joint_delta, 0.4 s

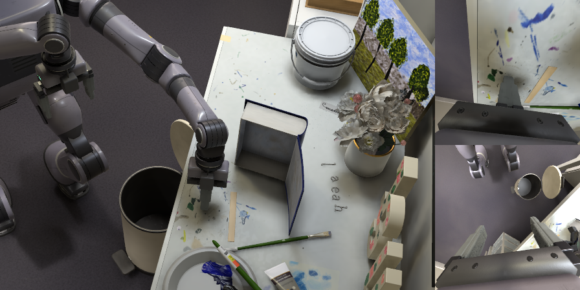R joints 133 -9 -102 57 -45 98 -115, 397 66 1020, 0 0 -100, 0 100 0, 94. L joints 72 22 -43 44 58 -86 -28, 659 272 766, 27 -22 -94, 63 78 0, 0. Torso joints 197. Camera 1287 -206 2141, -45 36 -82, 55 83 6

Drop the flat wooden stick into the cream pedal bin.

R501500500500500501500500 L495513506542491494551530
